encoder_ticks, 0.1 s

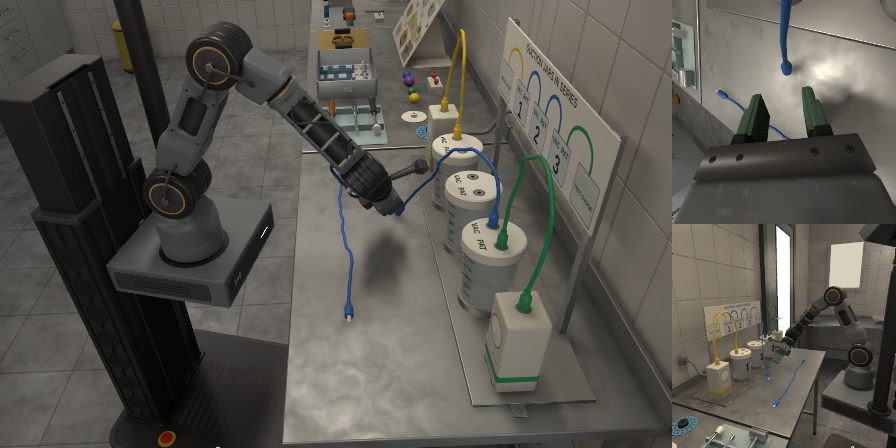R joints -4 21 117 62 47 -80, 484 151 99, 15 66 -74, 64 -63 -44, 42. Torso joints 442. Base. Camera 641 -838 795, -22 76 -61, 97 24 -5
2005,2289,3383,2755,2585,1138,42,442,0,0,2048

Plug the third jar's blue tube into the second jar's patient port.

1993,2323,3386,2751,2584,1141,42,442,0,0,2048
